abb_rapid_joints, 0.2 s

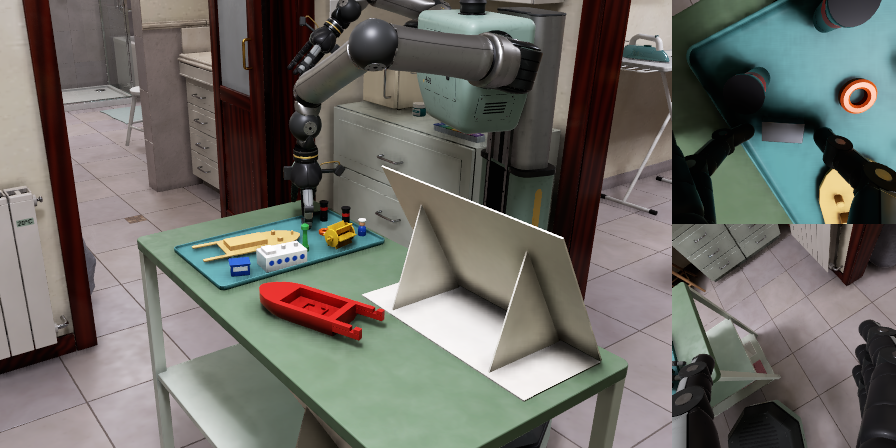R joints 84 126 -57 142 -63 11 -139, 372 -468 302, 68 4 -73, -15 -97 -20, 126, tips 0 -75 145, 23 74 147, 0 74 147, -23 74 147. L joints 103 12 -121 100 -59 8 77, 488 35 27, -1 -2 -100, 16 99 -2, 54, tips 0 37 145, 23 -102 130, 0 -35 147, -23 -102 130. Torso joints 713. Base. Camera 900 1587 654, -28 -88 -37, -95 30 1
T_ROB_R: MoveAbsJ [84.2,125.5,-56.6,142.1,-62.8,10.7,-138.9], vmax, fine, tool0;
T_ROB_R: g_MoveTo 126.1;
T_ROB_R: Set_thumb [0.0,-75.3,145.1];
T_ROB_R: Set_index [23.0,73.6,146.7];
T_ROB_R: Set_middle [0.0,73.6,146.7];
T_ROB_R: Set_ring [-23.0,73.6,146.7];
T_ROB_L: MoveAbsJ [103.0,12.0,-120.7,99.8,-59.5,8.3,77.3], vmax, fine, tool0;
T_ROB_L: g_MoveTo 54.4;
T_ROB_L: Set_thumb [0.0,37.0,145.2];
T_ROB_L: Set_index [23.0,-101.9,129.9];
T_ROB_L: Set_middle [0.0,-35.1,146.6];
T_ROB_L: Set_ring [-23.0,-101.9,129.9];
Set_torso [713.2];
Set_base [0.0,0.0,0.0];

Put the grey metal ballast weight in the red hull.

T_ROB_L: MoveAbsJ [102.5,11.8,-120.9,99.4,-59.2,7.9,77.2], vmax, fine, tool0;
T_ROB_L: g_MoveTo 53.5;
T_ROB_L: Set_thumb [0.0,36.6,145.1];
T_ROB_L: Set_index [23.0,-103.4,129.2];
T_ROB_L: Set_middle [0.0,-34.5,146.9];
T_ROB_L: Set_ring [-23.0,-103.4,129.2];
Set_base [-0.1,0.1,0.0];
